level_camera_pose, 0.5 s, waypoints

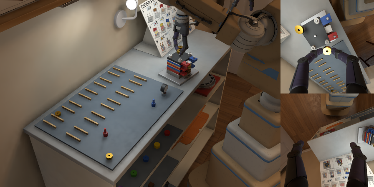R 492 604 1412, 0 100 0, -84 0 -54, 126, tips 0 -74 146, 0 74 147. L 178 704 1209, 0 100 0, 41 0 -91, 18, tips 0 17 146, 0 -17 146. Base. Camera 871, 0 62 78, 100 0 0
R623651603500600500416500446126t500500500i500500500 L545676552500600500541500409018t500500500i500500500 B500500500

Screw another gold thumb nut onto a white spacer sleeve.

L546679554500600500541500409003t500491497i500513495
